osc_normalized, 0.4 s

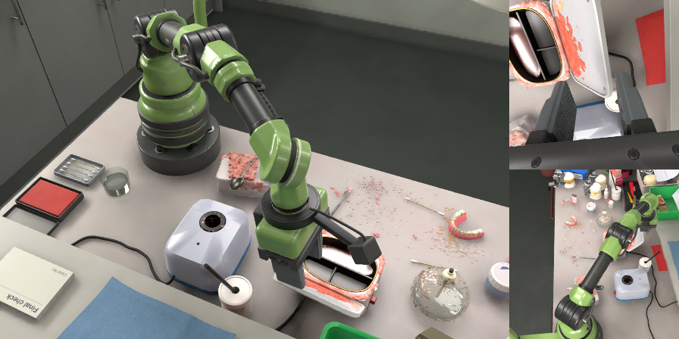R 374 -280 947, 15 -1 -99, -10 -100 -1, 42. Camera 476 -621 1481, -30 63 -71, 91 41 -2

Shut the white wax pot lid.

[0.000, -0.006, -0.004, 0.000, 0.000, 0.000, 0.11]
